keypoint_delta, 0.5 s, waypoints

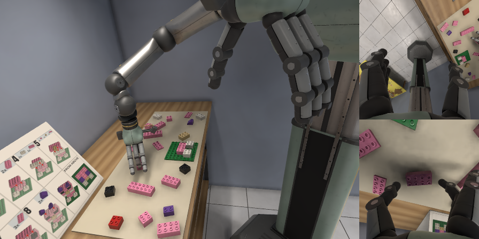R -226 504 668, 0 100 1, 20 1 -98, 83, tips 0 -51 145, 23 101 131, 0 50 147, -23 103 129. L 91 103 263, 0 100 0, -61 0 79, 126, tips 0 76 145, 23 -74 147, 0 -74 147, -23 -74 147. Base. Camera 555, -5 46 88, 99 11 0

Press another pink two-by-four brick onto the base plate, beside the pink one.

R500521500507501464493501537t500513500i500502498m500483500r500499500 L500500500499500500499500500 B500500500
